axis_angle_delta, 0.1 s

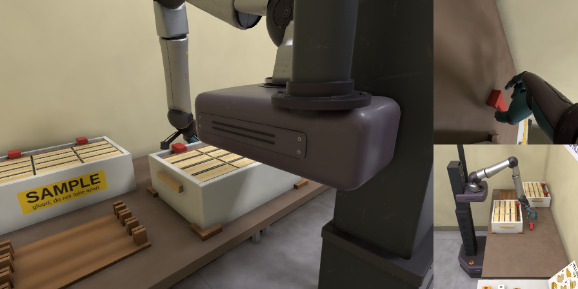R 573 -144 826, -12 -63 -77, 98 -19 0, 38, tips 15 10 124, 15 83 125, 7 43 74, -10 40 66, -22 39 59. Base. Camera -186 383 1145, 75 -59 -31, -63 -78 -5

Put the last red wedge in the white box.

position: 0.0 0.0 -0.6; rotation: -0.71 -0.02 -0.70 0.4; gripper: 3.6; thumb: 0.0 0.3 0.0; index: 0.0 -0.2 0.0; middle: 0.0 0.0 0.0; ring: 0.0 0.0 0.0; little: 0.0 0.0 0.0
base: 0.0 0.0 0.0
